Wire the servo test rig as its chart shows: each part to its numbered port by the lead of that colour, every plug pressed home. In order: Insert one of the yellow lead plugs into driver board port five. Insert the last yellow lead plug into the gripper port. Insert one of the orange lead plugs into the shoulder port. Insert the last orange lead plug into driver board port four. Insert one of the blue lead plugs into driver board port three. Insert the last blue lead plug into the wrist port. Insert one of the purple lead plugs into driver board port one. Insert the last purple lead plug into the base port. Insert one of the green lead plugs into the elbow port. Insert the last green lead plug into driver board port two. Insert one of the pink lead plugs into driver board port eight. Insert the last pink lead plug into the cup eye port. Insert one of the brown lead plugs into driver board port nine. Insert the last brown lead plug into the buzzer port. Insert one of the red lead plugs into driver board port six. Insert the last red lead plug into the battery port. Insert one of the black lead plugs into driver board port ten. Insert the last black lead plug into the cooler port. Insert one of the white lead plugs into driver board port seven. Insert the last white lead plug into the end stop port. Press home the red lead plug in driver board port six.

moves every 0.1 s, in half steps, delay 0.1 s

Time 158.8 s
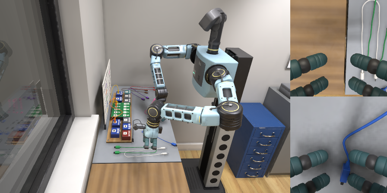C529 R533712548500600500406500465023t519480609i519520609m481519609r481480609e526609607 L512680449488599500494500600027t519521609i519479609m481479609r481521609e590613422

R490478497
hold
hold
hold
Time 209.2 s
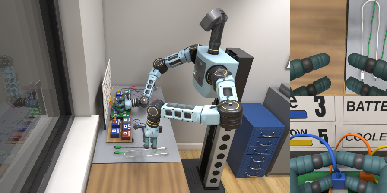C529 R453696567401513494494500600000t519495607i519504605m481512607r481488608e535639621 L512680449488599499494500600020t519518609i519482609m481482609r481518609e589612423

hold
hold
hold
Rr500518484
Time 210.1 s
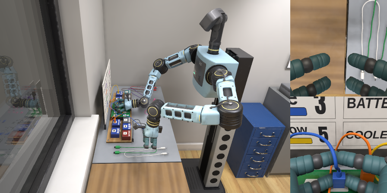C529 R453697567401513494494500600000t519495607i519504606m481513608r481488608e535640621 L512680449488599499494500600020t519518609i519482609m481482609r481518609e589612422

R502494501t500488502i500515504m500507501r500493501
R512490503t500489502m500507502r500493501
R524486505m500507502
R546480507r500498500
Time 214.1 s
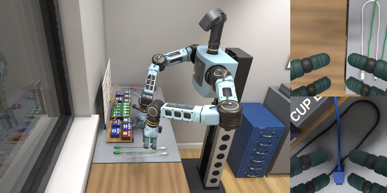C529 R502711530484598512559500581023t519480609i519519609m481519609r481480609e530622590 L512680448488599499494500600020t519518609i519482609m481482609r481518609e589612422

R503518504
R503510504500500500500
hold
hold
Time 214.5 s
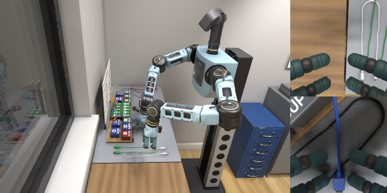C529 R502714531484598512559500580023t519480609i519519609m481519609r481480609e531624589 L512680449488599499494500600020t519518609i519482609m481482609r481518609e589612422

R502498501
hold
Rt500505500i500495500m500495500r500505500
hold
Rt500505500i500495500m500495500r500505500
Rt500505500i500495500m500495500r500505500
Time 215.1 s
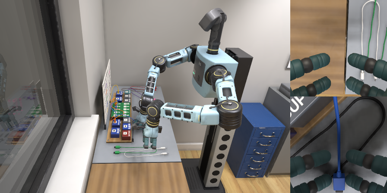C529 R502714531484598512559500580015t519484609i519516609m481516609r481484609e531624589 L512680449488599499494500600020t519518609i519482609m481482609r481518609e589612422

Rt500505500i500495500m500495500r500505500
Rt500505500i500495500m500500499r500499500
Rt500505500i500495500m500501499r500499499
Rt500505500i500495500
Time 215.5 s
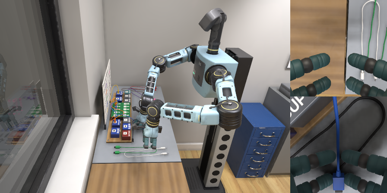C529 R502714531484598512559500580004t519490609i519510609m481515610r481485610e531624589 L512680449488599499494500600020t519518609i519482609m481482609r481518609e589612422

Rt500505500i500495500
Rt500505500i500495500
Rt500506499i500494499
Rt500504499i500493498
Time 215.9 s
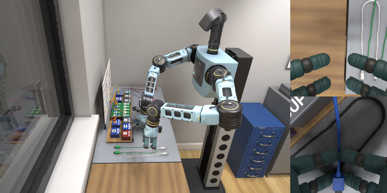C529 R502714531484598512559500580000t519494611i519507611m481515609r481484609e531624589 L512680449488599499494500600020t519518609i519482609m481482609r481518609e589612422

Rt500506494i500490492m500491495r500508495
Rt500511489i500483484m500484488r500516489
Rt500515485i500479477m500480483r500520483
Rt500514487i500480479r500519484
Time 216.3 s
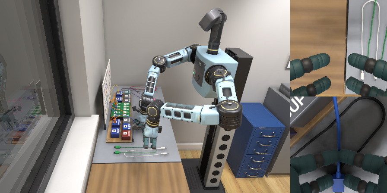C529 R502714531484598512559500580000t519495609i519506610m481513608r481487608e531624589 L512680449488599499494500600020t519518609i519482609m481482609r481518609e589612422

Rt500513488
Ri500481481r500518485
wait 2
R503480508
R503462517499498502500
R501444534491492509500
R501438549483486516500
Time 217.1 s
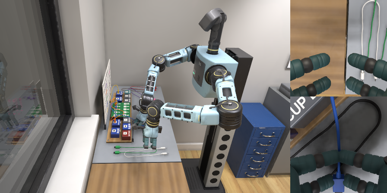C529 R502711531483598512559500581000t519496609i519505609m481512608r481487608e530622591 L512680448488599499494500600020t519518609i519482609m481482609r481518609e589612422

R500434564476476526500
R497432574472470531500
R496432587471466537500e510436645 Le497502501
R490432598472464540500
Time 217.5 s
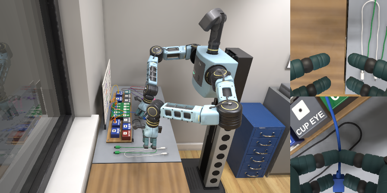C529 R501700541468595497547519586000t519496609i519505609m481512608r481487608e526611610 L512680449488599499494500600020t519518609i519482609m481482609r481518609e589612422

R483432608476462544500
R478432614483462545500
R467436618492466547500
R458442619500470547500
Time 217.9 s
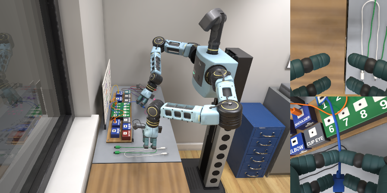C529 R497687559448581473519541589000t519496609i519505609m481512608r481487608e533602638 L512680449488599499494500600020t519518609i519482609m481482609r481518609e589612422

R447452619510476549500 L502498501
R437458616516484550500
R429468610522494555500
R422478602524502556500e547544541 Le497500501
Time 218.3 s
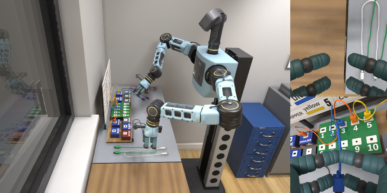C529 R488677579432565466492540591000t519496609i519505609m481512608r481487608e549601659 L512680449488599499494500600020t519518609i519482609m481482609r481518609e589612422

R419490589527508560500e524556519 Le497502501
R416500581526514561500e497556496
R413514569525518563500e476564477
R412530557522520564500e459580456
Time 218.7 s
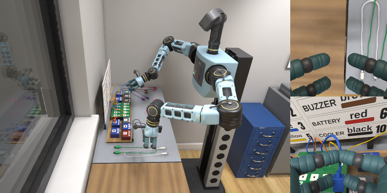C529 R470674598410538479484518597000t519496609i519505609m481512608r481487608e553612662 L512680449488599499494500600020t519518609i519482609m481482609r481518609e589612422

R416552544520520559500
R427568531517518548500
R446572516512512530500
R468566507
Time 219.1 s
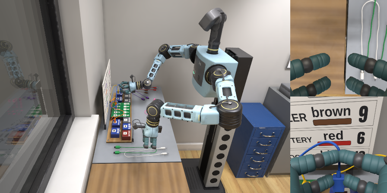C529 R455683606401508492492502600000t519496609i519505609m481512608r481487608e544626650 L512680449488599499494500600020t519518609i519482609m481482609r481518609e589612422

R486544502502502505500
hold
hold
hold
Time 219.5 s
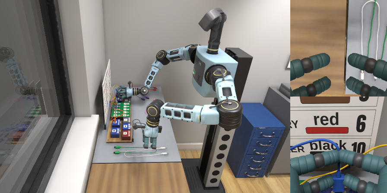C529 R452690606400504493493500600000t519496609i519505609m481512608r481487608e543631646 L512680449488599499494500600020t519518609i519482609m481482609r481518609e589612422

hold
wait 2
R500502500502504501500
R500506500503506499500
R500512500
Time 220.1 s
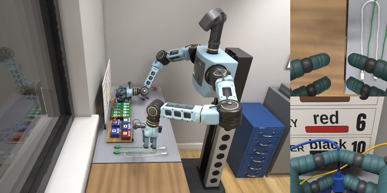C529 R451690606400504494494500600000t519496609i519505609m481512608r481487608e543631646 L512680449488599499494500600020t519518609i519482609m481482609r481518609e589612422

R502514501502502501500
R504514502
R504512502
hold
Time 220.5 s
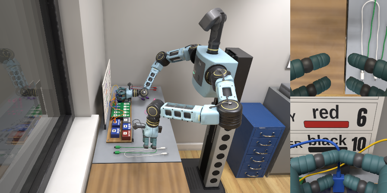C529 R451692606400504496496498600000t519496609i519505609m481512608r481487608e542633644 L512680449488599499494500600020t519518609i519482609m481482609r481518609e589612422

hold
hold
R502512501
R504516502
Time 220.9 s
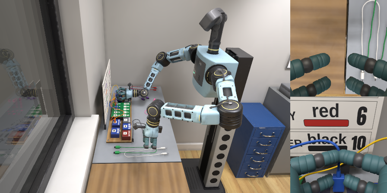C529 R451693606400504496496498600000t519496609i519505609m481512608r481487608e542633643 L512680448488599499494500600020t519518609i519482609m481482609r481518609e589612422

R504520502
R504520502
R501520503500502500500
R501520503
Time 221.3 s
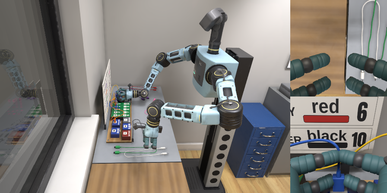C529 R451694606400504496496498600000t519496609i519505609m481512608r481487608e542634643 L512680449488599499494500600020t519518609i519482609m481482609r481518609e589612423

hold
hold
hold
R501514503m500482485
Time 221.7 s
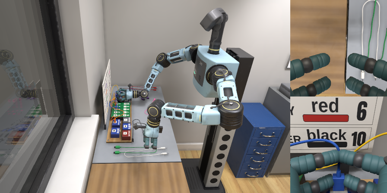C529 R452695606400504497497498600000t519496609i519505609m481513608r481487608e542635642 L512680448488599499494500600020t519518609i519482609m481482609r481518609e589612423

R501508503t500506493i500488487m500487490r500512490
R501504503t500493498i500503496m500499497r500501498
R504502502t500487500i500514499m500507501r500493501
R514496503t500487501i500516501m500509501r500492502
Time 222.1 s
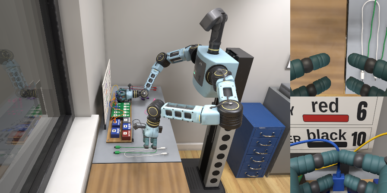C529 R452694606400505497497498600000t519494608i519506608m481513608r481487607e542634643 L512680449488599499494500600020t519518609i519482609m481482609r481518609e589612423

R530488503t500487502i500514502m500509502r500492502
R554478504t500494501i500507501m500504501r500495501
R573474505i500502500r500499500e520478541
R590474506e526476546
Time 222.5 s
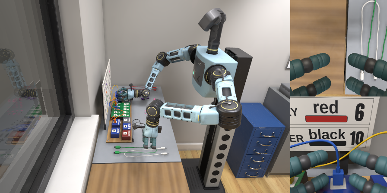C529 R456693606400505497497498600026t519479609i519521609m481522609r481479609e544633646 L512680449488599499494500600020t519518609i519482609m481482609r481518609e589612422

R597474507496500503500
R591476509485502513500
R580478510469506523500
R560490514452504526500
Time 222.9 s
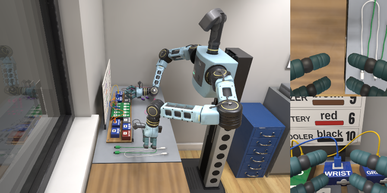C529 R472689608400503498498501600027t519479609i519521609m481522609r481479609e549630654 L512680449488599499494500600020t519518609i519482609m481482609r481518609e589612422

R545502517439500524500
R532510522436488509500
R526512524440478491500
R522512524450470469500
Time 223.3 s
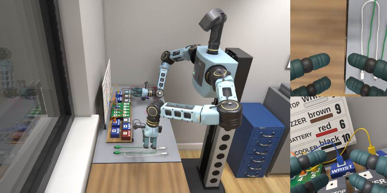C529 R481688610400490499496533594027t519479609i519521609m481522609r481479609e554634656 L512680449488599499494500600020t519518609i519482609m481482609r481518609e589612422

R518512522461466457500
R514510518469466449500
R511510514477466447500
R510510512482470445500
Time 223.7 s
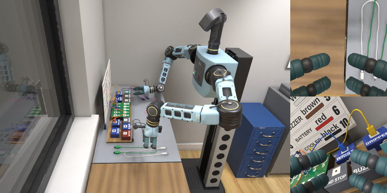C529 R484691614402510480490559580026t519479609i519521609m481522609r481479609e562625665 L512680449488599499494500600020t519518609i519482609m481482609r481518609e589612422

R510510512487472445500
R512508512490476444500
R513508511491476445500
R514508511493480441500
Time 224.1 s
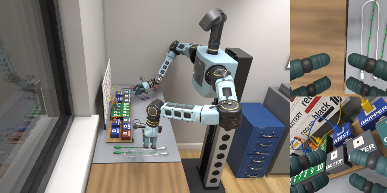C529 R486693615416538462499569573026t519479609i519521609m481522609r481479609e571617672 L512680449488599499494500600020t519518609i519482609m481482609r481518609e589612422

R516510512495482442500
R517506511498486445500
R517506511499490451500
R522508515502494445500
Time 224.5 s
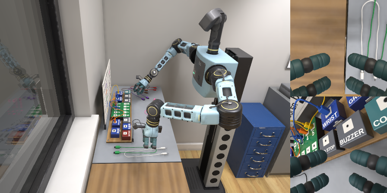C529 R489696617438562452515569570026t519479609i519521609m481522609r481479609e574613673 L512680449488599499494500600020t519518609i519482609m481482609r481518609e589612422

R529512523506500436500e479492492
R539512530513508433500e483496494
R546512538520516432500
R551512541530524439500
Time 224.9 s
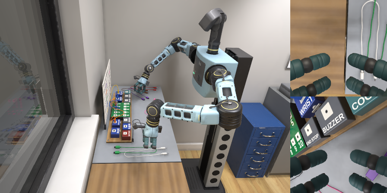C529 R494698621464581454538558572026t519479609i519521609m481521609r481479609e572611672 L512680449488599499494500600020t519518609i519482609m481482609r481518609e589612422

R554512544538530445500
R556514545546534456500
R552518543551534465500e478502490
R542524534544528474500
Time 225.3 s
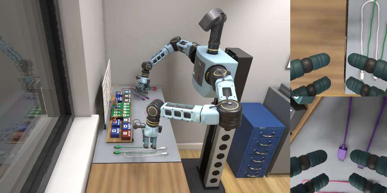C529 R504701629489596476566525571026t519479609i519521609m481521609r481479609e569610672 L512680449488599499494500600020t519518609i519482609m481482609r481518609e589612422

R531528524535520483500
R516522512520510492500
R509510504
R504502500503500499500
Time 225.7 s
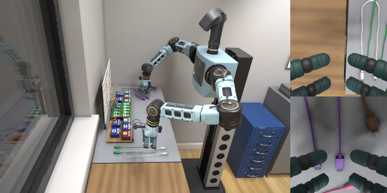C529 R510706634499600499577501564026t519479609i519521609m481521609r481479609e566611670 L512680449488599499494500600020t519518609i519482609m481482609r481518609e589612422

hold
hold
hold
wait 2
R501500498
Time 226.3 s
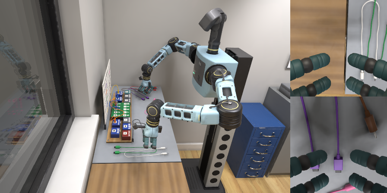C529 R510706634500600500577500564026t519479609i519521609m481521609r481479609e565611670 L512680449488599499494500600020t519518609i519482609m481482609r481518609e589612422

hold
hold
hold
R501522503500502500500
R499544506500504500500
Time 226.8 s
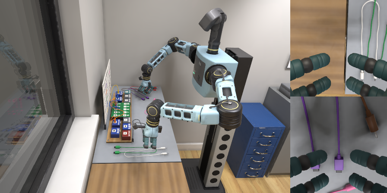C529 R510706634500600500577500564026t519479609i519521609m481521609r481479609e565611670 L512680449488599499494500600020t519518609i519482609m481482609r481518609e589612422

R499550506
R501540503
R502528501
R503520499
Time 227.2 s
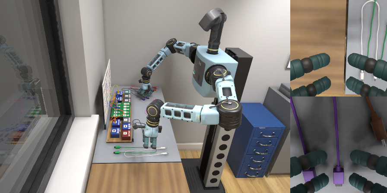C529 R510714635501600500578500562026t519479609i519521609m481521609r481479609e562613668 L512680449488599499494500600020t519518609i519482609m481482609r481518609e589612422

hold
hold
R502506501
Ri500500501m500500501
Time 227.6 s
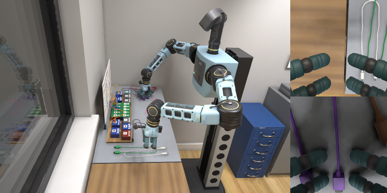C529 R510716635500600500578500562026t519479609i519521608m481521608r481479608e561614667 L512680449488599499494500600020t519518609i519482609m481482609r481518609e589612422

hold
Rt500504501i500496501m500496501r500504501
hold
Rt500504501i500496501m500496501r500504501
Rt500505500i500496500m500496500r500505500
Rt500505500i500496500m500496500r500505500
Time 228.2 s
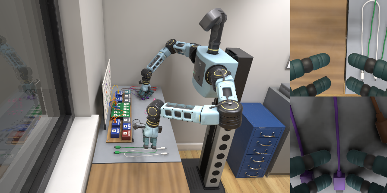C529 R510716635500600500578500562017t519484609i519517609m481517609r481483609e561614667 L512680449488599499494500600020t519518609i519482609m481482609r481518609e589612422

R504504502t500505501i500496501m500496501
Rt500504501i500496501m500501501r500499501
Rt500504501i500496501
R502506501t500505500i500495500
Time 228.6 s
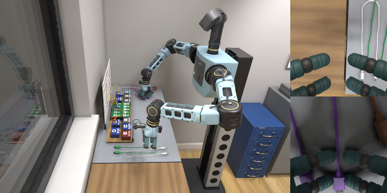C529 R510716635500600500578500562006t519490609i519512609m481515609r481486609e561614667 L512680449488599499494500600020t519518609i519482609m481482609r481518609e589612422

Rt500505500i500495500
Rt500505501i500496501
Rt500504501i500496501
Rt500505501i500495501
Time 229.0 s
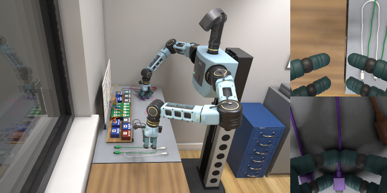C529 R510716635500600500578500562000t519495609i519508609m481516609r481485609e561614667 L512680449488599499494500600020t519518609i519482609m481482609r481518609e589612422

Rt500504500i500495500
R504506502t500502499i500494499
Rt500506495i500491493m500492495r500508495
R504506502t500510491i500485487m500484489r500516489
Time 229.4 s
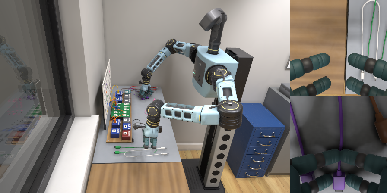C529 R510715635499600500578500562000t519496610i519508610m481516609r481485609e561614667 L512680449488599499494500600020t519518609i519482609m481482609r481518609e589612422

Rt500514486i500480480m500480483r500520483
Rt500513487i500481481m500482484r500518484
Rt500513488i500481482m500482485r500517485
Rm500483485
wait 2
R502490501
R498472504
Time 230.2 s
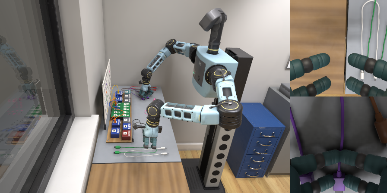C529 R510716635500600500578500562000t519496609i519507609m481513608r481488608e561614667 L512680449488599499494500600020t519518609i519482609m481482609r481518609e589612422

R489444508
R481420517500502500500
R467398526501506503500
R454382535500508504500
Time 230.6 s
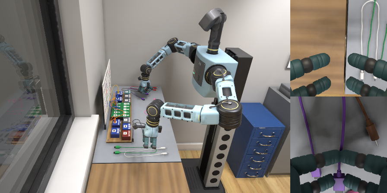C529 R507705637499600500579501562000t519496609i519507609m481513608r481488608e564612669 L512680449488599499494500600020t519518609i519482609m481482609r481518609e589612422

R443374544500512509500
R439370548499514511500
R435370551501516512500
R434368553501518512500
